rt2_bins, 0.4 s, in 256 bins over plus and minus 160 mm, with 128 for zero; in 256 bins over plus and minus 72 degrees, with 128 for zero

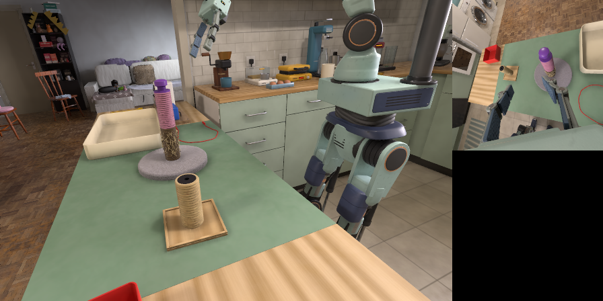R 533 -119 402, 43 46 -78, 47 -85 -24, 75. Base. Camera 627 731 409, -17 -90 -41, -98 21 -5

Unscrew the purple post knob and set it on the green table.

0 181 132 139 108 148 118 116 128 128 128
